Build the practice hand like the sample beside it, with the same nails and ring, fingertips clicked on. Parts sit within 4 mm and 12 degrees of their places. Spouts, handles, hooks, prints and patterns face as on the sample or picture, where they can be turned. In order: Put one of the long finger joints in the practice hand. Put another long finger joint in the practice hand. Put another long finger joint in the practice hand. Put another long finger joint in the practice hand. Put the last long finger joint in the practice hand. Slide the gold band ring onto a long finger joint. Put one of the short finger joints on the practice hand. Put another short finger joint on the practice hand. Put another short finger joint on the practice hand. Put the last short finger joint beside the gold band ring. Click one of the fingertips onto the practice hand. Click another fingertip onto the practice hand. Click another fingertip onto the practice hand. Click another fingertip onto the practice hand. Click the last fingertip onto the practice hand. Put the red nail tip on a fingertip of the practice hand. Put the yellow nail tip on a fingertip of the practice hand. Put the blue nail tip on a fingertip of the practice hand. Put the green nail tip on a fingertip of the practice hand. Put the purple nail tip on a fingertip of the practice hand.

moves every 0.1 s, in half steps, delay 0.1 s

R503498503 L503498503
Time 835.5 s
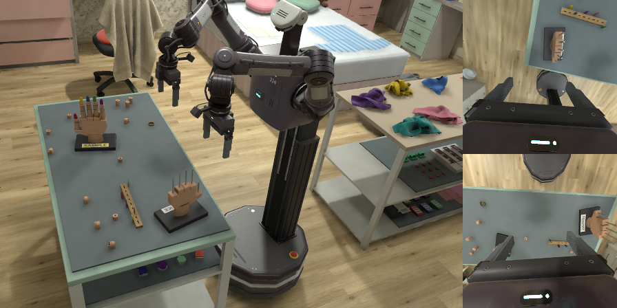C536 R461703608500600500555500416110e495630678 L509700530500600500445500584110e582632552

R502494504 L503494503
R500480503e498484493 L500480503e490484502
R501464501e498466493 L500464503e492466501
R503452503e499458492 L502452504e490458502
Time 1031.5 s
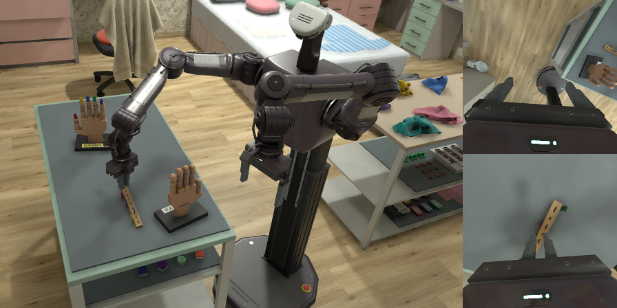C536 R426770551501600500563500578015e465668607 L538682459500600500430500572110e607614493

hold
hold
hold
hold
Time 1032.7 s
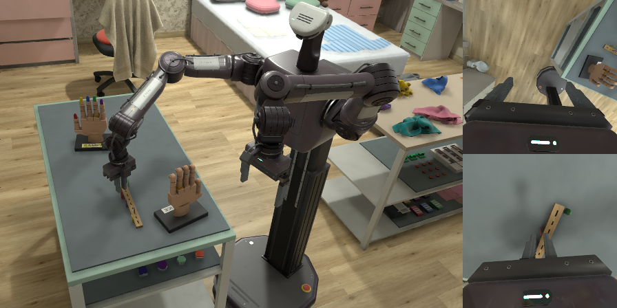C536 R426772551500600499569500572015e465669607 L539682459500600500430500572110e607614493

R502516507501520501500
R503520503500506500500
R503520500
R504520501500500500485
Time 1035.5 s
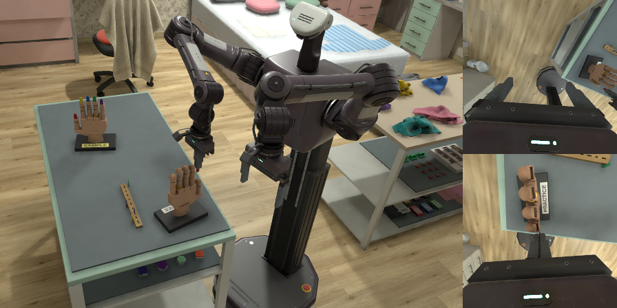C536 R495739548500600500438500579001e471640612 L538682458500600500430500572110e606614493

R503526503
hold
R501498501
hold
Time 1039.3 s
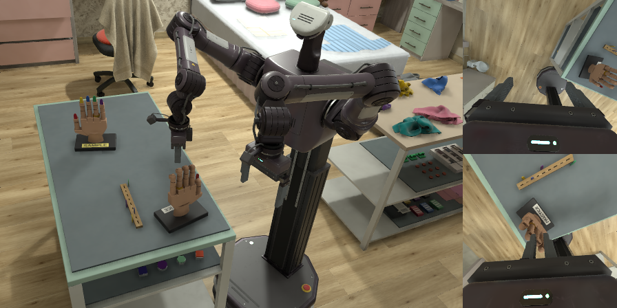C536 R473724537500600500507500600014e473637609 L539682458500600500430500572110e606614493

R424588468499574501500e487560443
R435602471500566503500e487576446
R438610474500562503500
R439610473499560501500
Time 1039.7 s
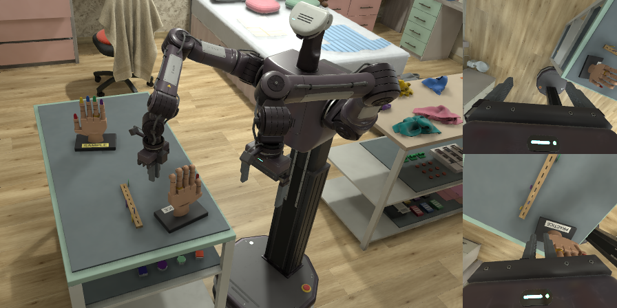C536 R456744530500600501560499580014e470652597 L539682459500600500430500572110e607614493

R440604474499556501500
R446596476499552501500
R464578484499540501500
R480554490499524501500
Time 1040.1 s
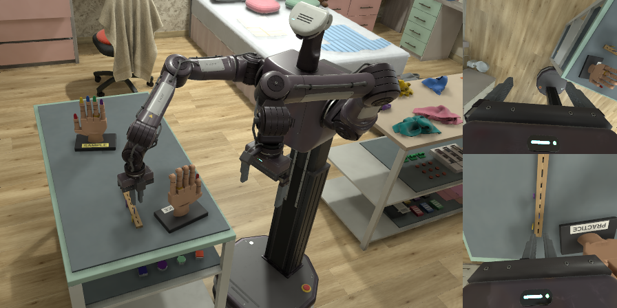C536 R442766524501600500587499549014e473669586 L539682458500600500430500572110e607614493

R493528496499510501500
hold
hold
hold
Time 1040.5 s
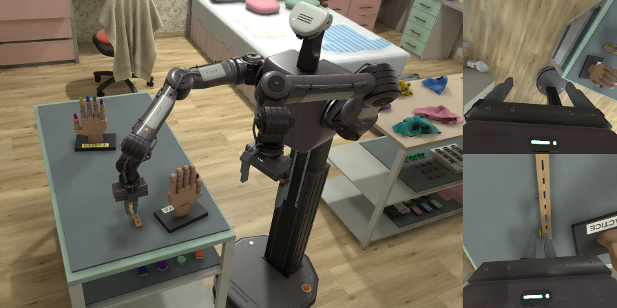C536 R441772523500600500591500542014e474672584 L539682458500600500430500572110e607614493

hold
hold
hold
hold
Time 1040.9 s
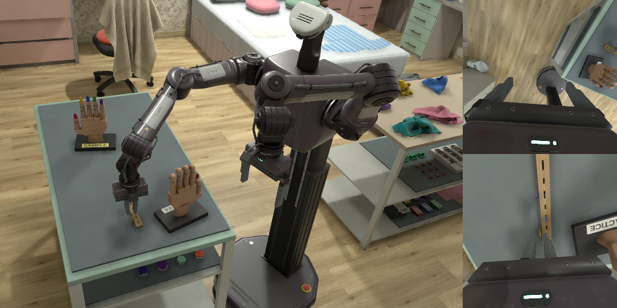C536 R441772522500600500591500542014e474672584 L539682458500600500430500572110e607614493

hold
R503514505500498500500
R503528505500496500500
R504528504
R503520503500500500486
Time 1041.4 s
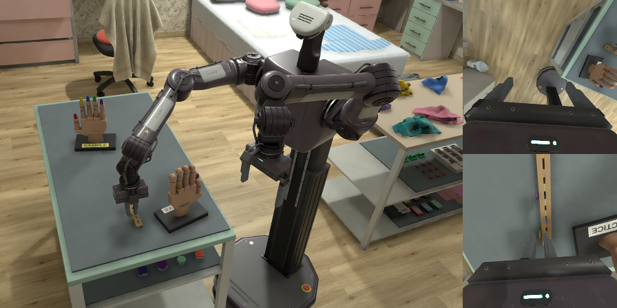C536 R441776523500600500590500544014e475675583 L539682458500600500430500572110e607614493

R503510503
hold
hold
hold
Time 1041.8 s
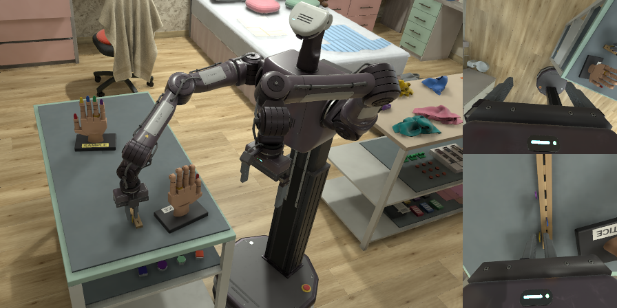C536 R441778523500600500590500544009e475676582 L539682458500600500430500572110e607614493

R502498504
R503492505500498500500
R512460508500490500500
R522420511500478500500
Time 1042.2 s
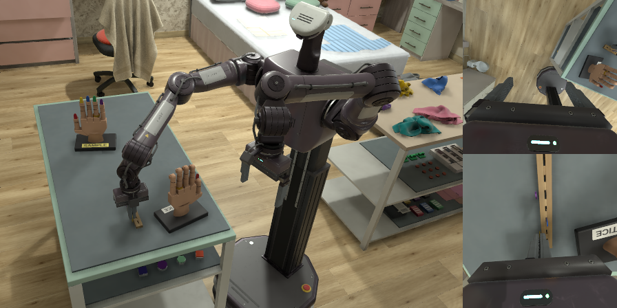C536 R441776523500600500589500545001e474673584 L539682458500600500430500572110e607614493

R539396519500462500500e481418539
R553386525500450500500
R557384529500444500500
R557384526500442500500
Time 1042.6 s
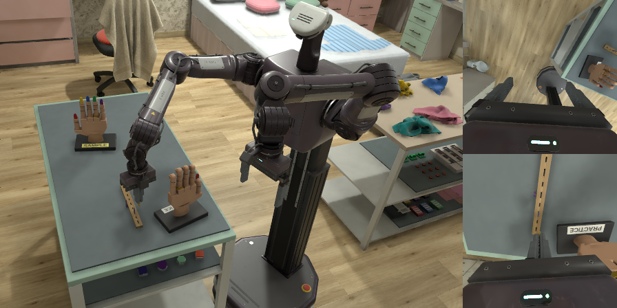C536 R450753527500600499571501571001e470654596 L539682459500600500430500572110e607614493

R555384525501442499500
R557386523501442499500e517428529
R562398526501436499500e524426527
R568416531503428500500e529428528
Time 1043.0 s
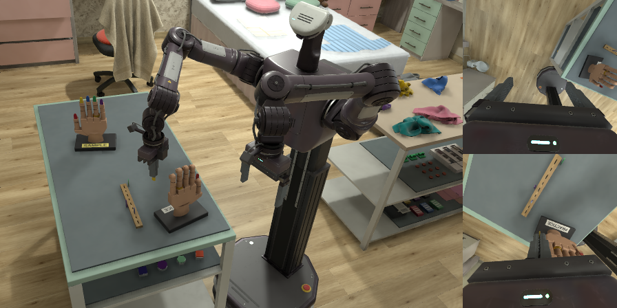C536 R462728532500600499533501595001e473638606 L539682458500600500430500572110e607614493

R580442536503418500500e526442528
R587468537501410499500
R583490536501412499500
R573508532500422500500
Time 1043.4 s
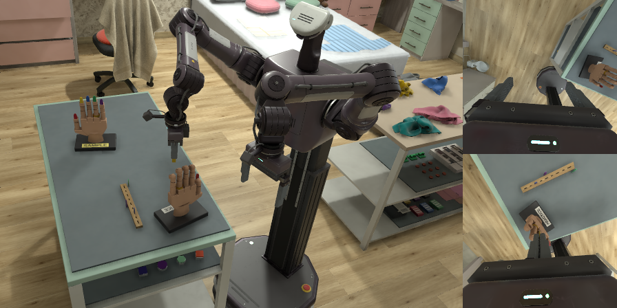C536 R480718539500600500469500595001e477629613 L539682459500600500430500572110e607614493

R550526523500448500500
R529534512500472497500
R513524506500488497500
hold
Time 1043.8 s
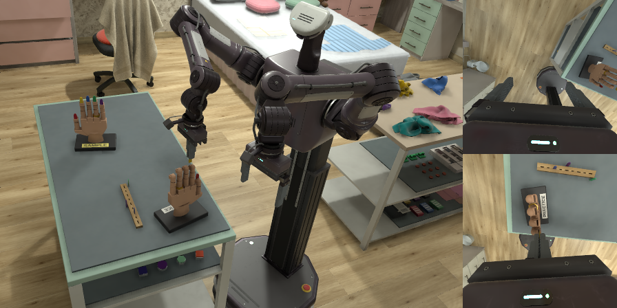C536 R489723543500600500438500579001e476630614 L539682458500600500430500572110e606614493

hold
hold
hold
hold
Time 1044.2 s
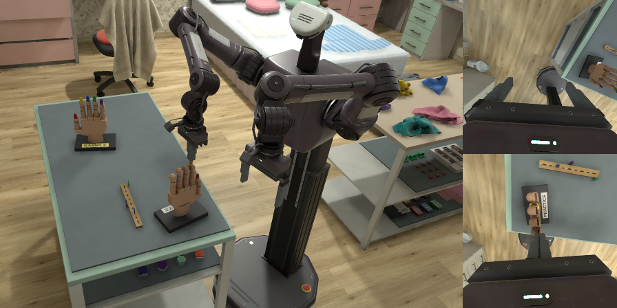C536 R489723544500600500438500578001e476630614 L539682459500600500430500572110e607614493

R501498499
R501500496
R503504497
R503510500
